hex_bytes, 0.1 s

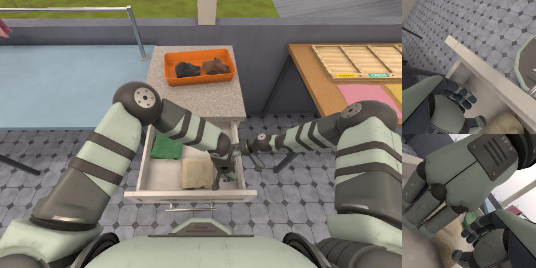R 78 665 294, -35 94 2, -94 -35 1, 22, tips 13 22 104, 18 56 105, 3 57 105, -10 57 102. L 80 665 212, -40 92 2, -92 -40 -1, 22, tips 12 -22 104, 17 -57 105, 3 -57 105, -10 -57 102. Base. Head 0 57. Camera 1475, 0 84 54, 100 0 0

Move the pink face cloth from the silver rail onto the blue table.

7EF80877981A7FA81CA837FE7CF8007FE82D8037FD8337FF7FE8367F97FB8797A683580F7E5A7B7FF82C8027FF7CF8008017D28007FB7D17F9800800800800800
